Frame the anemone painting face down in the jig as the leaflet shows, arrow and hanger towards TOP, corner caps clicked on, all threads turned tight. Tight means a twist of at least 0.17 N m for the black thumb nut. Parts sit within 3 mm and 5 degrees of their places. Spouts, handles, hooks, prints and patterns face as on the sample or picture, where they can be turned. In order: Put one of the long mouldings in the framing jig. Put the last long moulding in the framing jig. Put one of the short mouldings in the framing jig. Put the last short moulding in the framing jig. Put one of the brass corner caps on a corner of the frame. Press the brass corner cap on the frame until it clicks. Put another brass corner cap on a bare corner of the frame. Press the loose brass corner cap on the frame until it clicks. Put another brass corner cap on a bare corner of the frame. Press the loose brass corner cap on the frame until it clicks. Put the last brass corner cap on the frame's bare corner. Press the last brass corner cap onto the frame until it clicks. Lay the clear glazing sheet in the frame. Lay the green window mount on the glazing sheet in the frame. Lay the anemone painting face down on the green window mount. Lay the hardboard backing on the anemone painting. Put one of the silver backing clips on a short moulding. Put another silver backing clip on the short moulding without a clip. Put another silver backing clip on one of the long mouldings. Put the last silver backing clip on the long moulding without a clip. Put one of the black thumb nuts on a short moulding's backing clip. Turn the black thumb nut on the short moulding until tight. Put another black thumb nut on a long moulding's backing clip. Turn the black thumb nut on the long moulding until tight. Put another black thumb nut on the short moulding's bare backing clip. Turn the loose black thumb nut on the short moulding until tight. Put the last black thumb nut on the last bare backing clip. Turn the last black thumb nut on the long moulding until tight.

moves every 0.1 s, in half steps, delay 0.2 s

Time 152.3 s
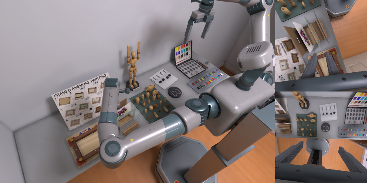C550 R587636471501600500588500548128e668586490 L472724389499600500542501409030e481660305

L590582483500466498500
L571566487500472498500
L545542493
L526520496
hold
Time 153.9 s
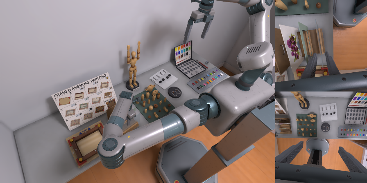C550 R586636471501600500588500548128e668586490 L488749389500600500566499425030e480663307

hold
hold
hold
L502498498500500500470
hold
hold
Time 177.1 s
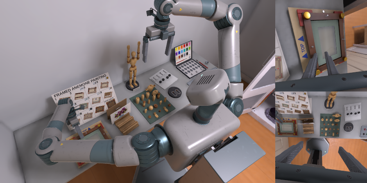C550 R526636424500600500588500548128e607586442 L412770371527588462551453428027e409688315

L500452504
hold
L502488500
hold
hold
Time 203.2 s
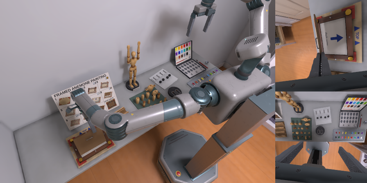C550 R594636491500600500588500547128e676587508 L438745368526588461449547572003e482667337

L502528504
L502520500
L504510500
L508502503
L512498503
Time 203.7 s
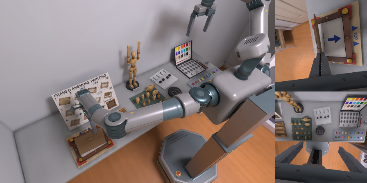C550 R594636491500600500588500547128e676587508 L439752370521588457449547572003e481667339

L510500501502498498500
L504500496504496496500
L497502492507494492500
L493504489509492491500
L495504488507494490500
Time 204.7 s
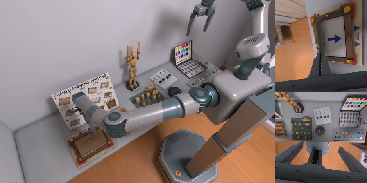C550 R594636491500600500588500547128e676587508 L438753368528588462449547572003e481667340

hold
hold
L495510508500500500522
L486520521500500500523
L477530534
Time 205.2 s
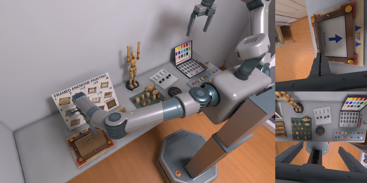C550 R595636491500600500588500547128e676587508 L439753368527588462448547572003e481667339

L475536540
L475540538
L477544534
L480548531
L482550529
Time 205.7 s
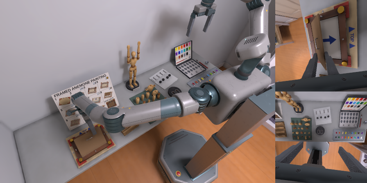C550 R594636491500600500588500547128e676587508 L435759373528588462449547572026e478669348

L486550523
L489546519
L491538515e492518552
L493528516
L493516514
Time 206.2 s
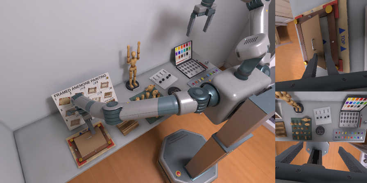C550 R594636491500600500588500547128e676587508 L431769378528588462449547572026e476673359

L493504514
L493490512
L493474512
L495450512
L495432510
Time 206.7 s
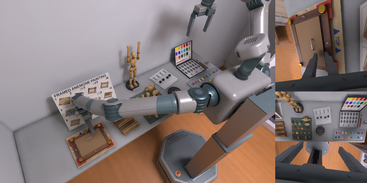C550 R594636491500600500588500547128e676587508 L429773381528588462448547572026e475675365

L497424508
L498428506
L500448502
hold
hold
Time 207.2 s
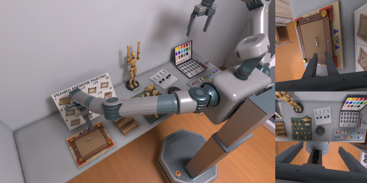C550 R595636491500600500588500547128e676587508 L427762383527589462448546572026e475671364

hold
hold
L513478513502506500500
L530462528504512500500
L561454547506518502500
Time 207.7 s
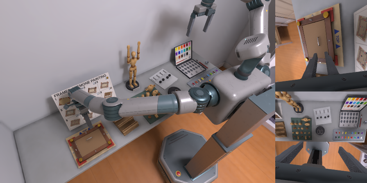C550 R594636491501600500588500547128e676587508 L427758384528588462448547572026e475670363

L590460559508524503500
L613474567510526501500
L627486570512528501497
L635494572512530499500e504494472
L639498573512530499500e501492486
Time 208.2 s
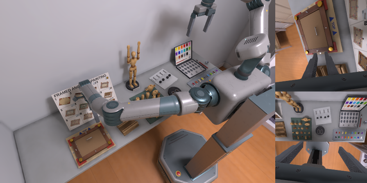C550 R595636491500600500588500547128e676587508 L440752394521590463458543580026e476667355

L641498573512530499500
L641500573512528499500
L643500573512528499500
L643500573512528499497
L643500573512530499500
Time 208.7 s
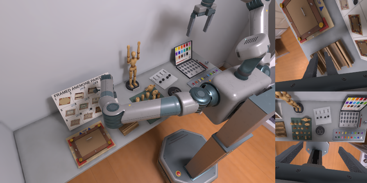C550 R594636491501600500588500547128e676587508 L466752408512593466475536590023e477666351

L641500575512530499500e487496565
L638500581512530499500e484494581
L634500586512530499500e487492597
L625500598512530499500e489492618
L614500609512532499500
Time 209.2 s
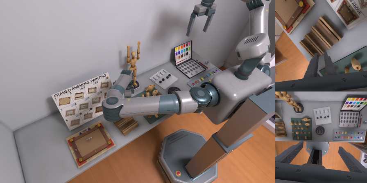C550 R594636491500600500588500547128e676587508 L492752423505596472494528596020e475665360

L597500622512532499500
L582500635512532499500
L569498644512530499500
L561498649514530501500
L557498649514530501500e531500643
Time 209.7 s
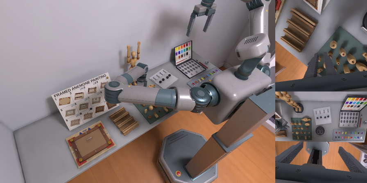C550 R594636491501600500588500547128e676587508 L512752446500598479515521597020e474664385

L555498649514530501500e538498637
L555498651512530501500e544498636
L555498651512530501500e548504630
L555498651514530501500e555504624
L557498651514530501500
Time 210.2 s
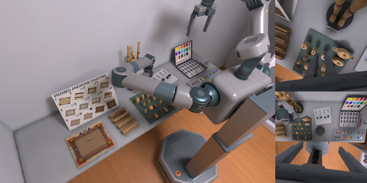C550 R594636491501600500588500547128e676587508 L522752476496599487534514593020e479664413

L557498651514530501500
L557502649514530503500
L559518645514530503500
L562536637514532503500e577532598
L565562619514532501500e576544588
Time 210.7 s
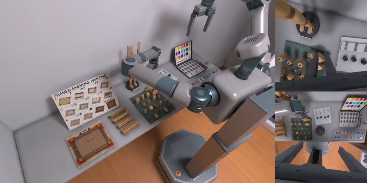C550 R595636491500600500588500547128e676587508 L532753505493600496552507585020e491665436

L565580601514530501500e571552574
L556580576512526501500
L544568555510520501500
L528544532508512501500
hold
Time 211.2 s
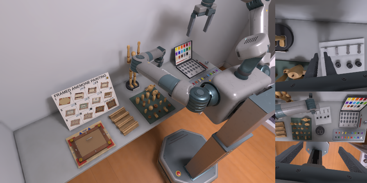C550 R595636491500600500588500547128e676587508 L544765527493600504568502573020e505673453

hold
hold
hold
hold
hold
hold
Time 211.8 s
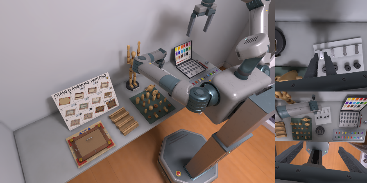C550 R595636491500600500588500547128e676587508 L546770530493599507571500571020e508677456

L500498496
hold
hold
L500498498
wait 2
L500514500
L498528502
L498540502
L498542504
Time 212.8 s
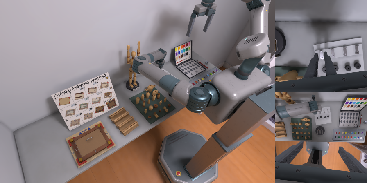C550 R595636491500600500588500547128e676587508 L546770530493599507571500571020e508677456

L500538500
L500532500
L500520500
hold
hold
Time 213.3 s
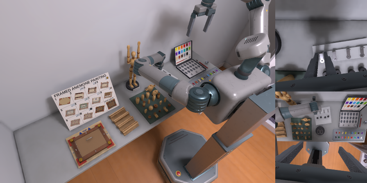C550 R595636491500600500588500547128e676587508 L546778530493599507571500571020e509682456

L502502498500500500480
hold
hold
hold
hold
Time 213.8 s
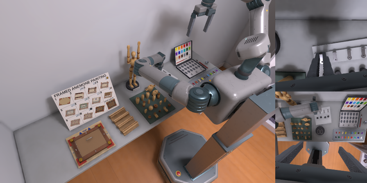C550 R595636491500600500588500547128e676587508 L545779530493599507571500571011e510683456

hold
L502478498
L500452496500498500500e494470502
L491416483500494500500e477450488
L478394466500488500500e464434477
L464384445500482500500e445432454
L453386426500476500500e436430441
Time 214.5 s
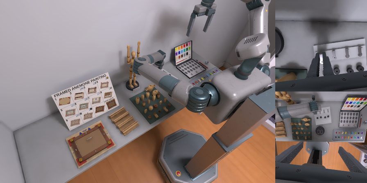C550 R595636491500600499588500547128e676587508 L545772530492599507570500572011e508679456

Re496504504 L442396411500472500500e431436427
L435410401498470500500e426446414
Re498496504 L428428390498468500500e427456402
L423448382498468500500e430470394
L419470376498468500500e432482387
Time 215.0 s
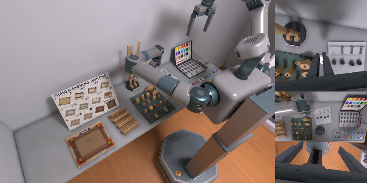C550 R595636491500600499588500547128e676587508 L535751515491599507557499582011e496666443

L417484373498468500500e437490381
L417494373498468500500e439496371
L417496373498470500500e446500368
L417498373498470500500e454502366
L417498371498470500500e462502365
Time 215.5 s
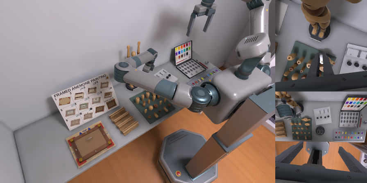C550 R594636491500600500588500547128e676587508 L519747491490599505538499593011e482662420

L417498371498470500500
L417498371500470500500
L419498374500470502500
L419498374500470502500
L419498374498470502500
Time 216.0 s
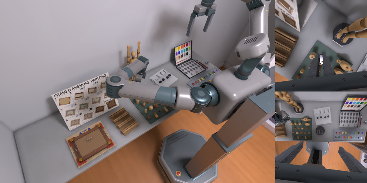C550 R594636491500600499588500547128e676587508 L503747466490599502518499598011e475662392

L419498374498470500500
L417498373498470500500
L417498373500470500500
L417498371500470500500
L419498372500470502500
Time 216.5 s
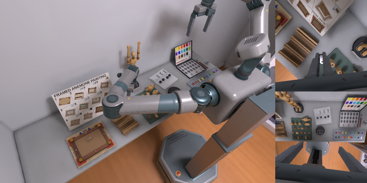C550 R594636491500600499588500547128e676587508 L486747441490599500498500600011e475664362

L419496374498470502500
L419496374498470502500
L417496373498470500500
Re498502502 L417498373500470500500e548512401
L417500373500470502500e549514409
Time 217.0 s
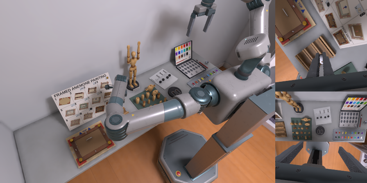C550 R594636491500600500588500547128e676587508 L470747417490599498478500598011e482666336

L419506374500468502500e548518419
L423522378500468502500
L427542382500468500500
L434564395498470500500
L441578407498470502500
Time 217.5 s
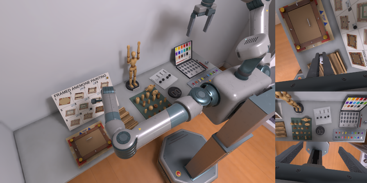C550 R594636491500600500588500547128e676587508 L454748392491600496458500591011e492669318

L453576426498476502500
L466562443500482502500
L481538464500488502500
L491518481
hold
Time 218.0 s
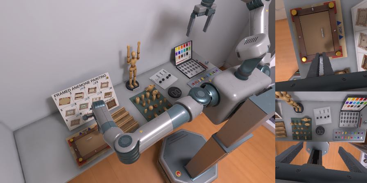C550 R594636491500600500588500547128e676587508 L444762376492600494443501582011e495669314

hold
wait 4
L504496502
hold
hold
hold
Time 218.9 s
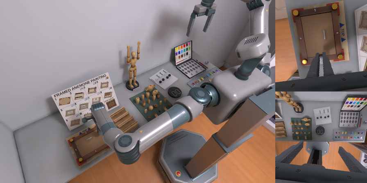C550 R594636491500600500588500547128e676587508 L443764375492599494441500581011e495669313

hold
L504514500
L506530502
L506540502
L506540500
L504538498
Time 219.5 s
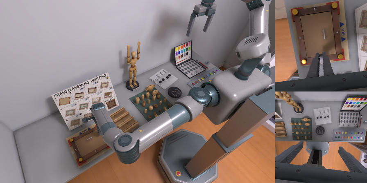C550 R595636491500600500588500547128e676587508 L443766375492599494441500581011e495669314

L502532498
L502522498
hold
hold
hold
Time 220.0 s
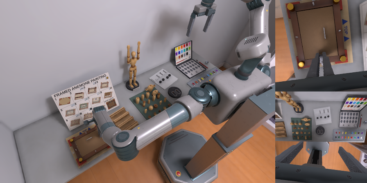C550 R594636491500600500588500547128e676587508 L444773376492599494441500581011e493669317

hold
L502502500
L502508500
Le498508506
L502504498500500500513
hold
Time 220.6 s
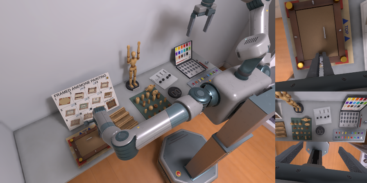C550 R594636491500600500588500547128e676587508 L444775376492599494441500581011e492669317

hold
hold
hold
hold
hold
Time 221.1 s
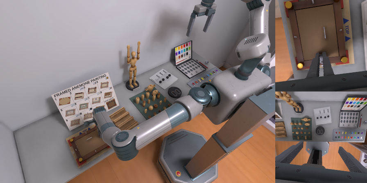C550 R594636491500600500588500547128e676587508 L444775376492599494441500581023e493670317

hold
L504472500
L506444504500502500500
L516412521500508500497
L533394543500514500500
L549388566500522498500
L562394583500526498500
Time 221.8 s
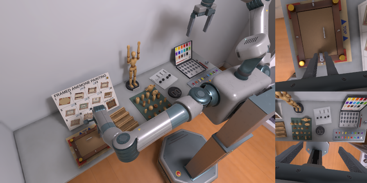C550 R594636491501600500588500547128e676587508 L444769376492599494442500582021e494669315

L573416602500530498500
L580440612498532498500
L587464623498532496497
L591482625498530496500
L593492627500530496500
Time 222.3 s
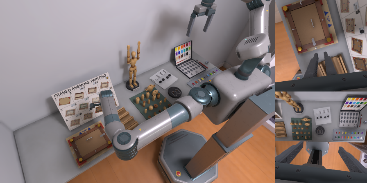C550 R595636491501600500588500547128e676587508 L455751393491600495457500590021e492668318

L593498627500530496500
L593498629502530496500
Re496500500 L593498629502530496500e454488627
L593498629500530498500
L593496629500530498500
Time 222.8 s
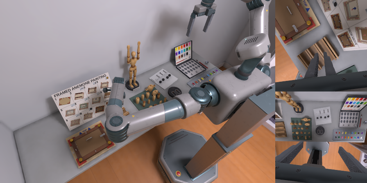C550 R594636491501600500588500547128e676587508 L472749418493600496476502597018e482666337

L593496627500528498500
L595496627500530496500e479490649
L595498627500530496500e486490653
L593498629500530496500e496488658
L593498629502530498500e506490661
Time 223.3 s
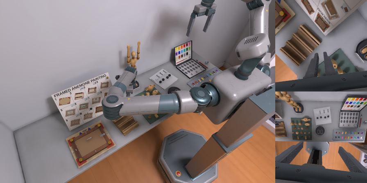C550 R594636491500600500588500547128e676587508 L489749443493600497496502600018e474664364

L593498629502528498500
L593496627502530498500
L593496627500530498500
L593498627500530498500
L595498627500530496500e547500646
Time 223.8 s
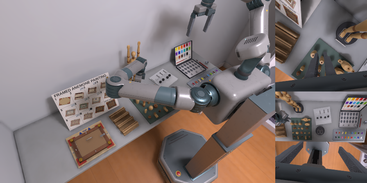C550 R594636491500600500588500547128e676587508 L506749469495600498516502599018e475662395

L595498629502530496500e555502643
L593496629502530498500e564502639
L593496629502530498500e572508638
L593498627500530498500e580510634
L593504627500530498500e585516627
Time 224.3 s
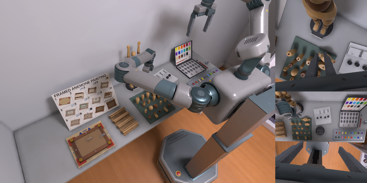C550 R594636491501600500588500547128e676587508 L524749494497600499536502593018e484662424

L593516625502530496500e591522621
L587538621502530498500
L582556614502530498500
L575578602502530498500
L566592589502530498500
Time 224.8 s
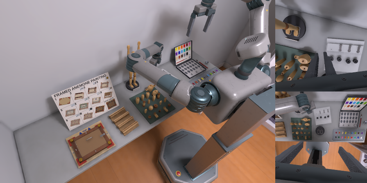C550 R595636491500600500588500547128e676587508 L541751520498600499554502584018e500665448

L553586570502524498500
L538572553502520498500
L522544532
L511524515
hold
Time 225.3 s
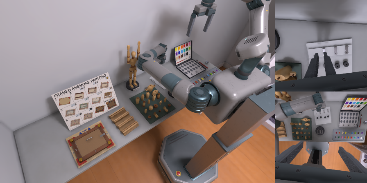C550 R595636491500600500588500547128e676587508 L553767537500600499568501573018e517677463

hold
hold
L500498498
hold
hold
hold
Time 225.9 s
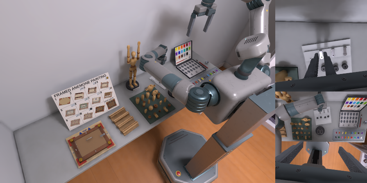C550 R595636491500600500588500547128e676587508 L555770539500600500570500571018e519680465

L498498496
Le504496504
hold
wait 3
L500512498500498500500
L500526498502496500500
